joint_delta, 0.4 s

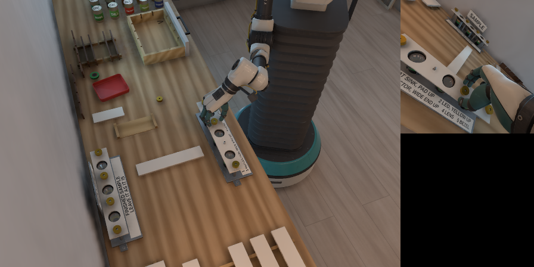R joints 21 -2 88 -33 -85 51, 520 -308 89, 2 -3 -100, 58 -82 4, 35, tips 18 20 125, 23 70 125, 6 70 126, -10 40 65, -22 40 57. Torso joints 407. Base. Camera 1378 -221 1158, -59 -10 -80, -16 99 0

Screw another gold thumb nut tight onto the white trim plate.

R431654632933593052497t498503500i500500500m500500500r500500501l500500502 B500500500
